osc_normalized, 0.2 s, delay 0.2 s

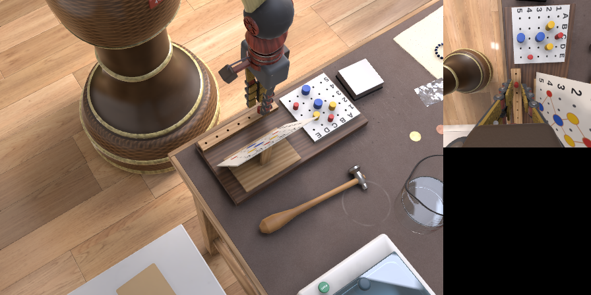R 596 -64 75, -1 -1 -100, 97 -24 0, 19. Camera 934 -499 970, -33 30 -90, 73 69 -3

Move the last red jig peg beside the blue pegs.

[0.000, 0.003, -0.035, 0.000, 0.000, 0.000, 0.70]
